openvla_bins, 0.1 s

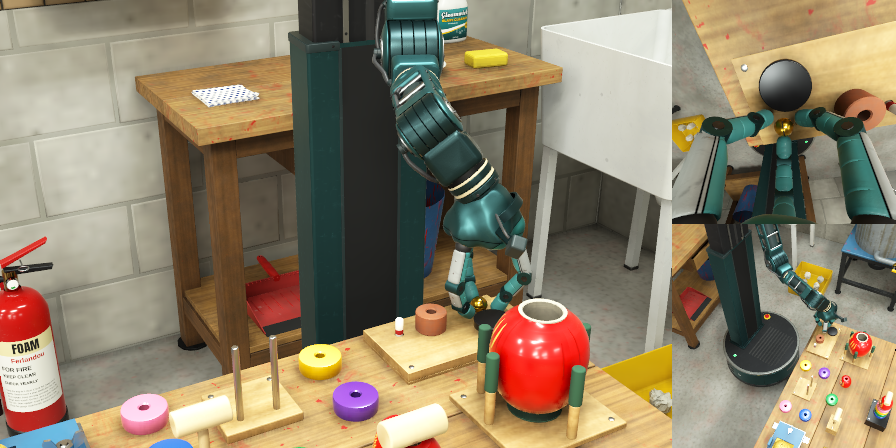R 186 99 1151, 2 91 42, -97 -9 24, 29, tips 0 -23 152, 20 11 152, -20 11 152. Base. Camera 604, -2 -91 -42

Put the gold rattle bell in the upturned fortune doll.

128 128 128 128 128 128 44 128 131 128 126 127 128 130 127 128 128 128 128
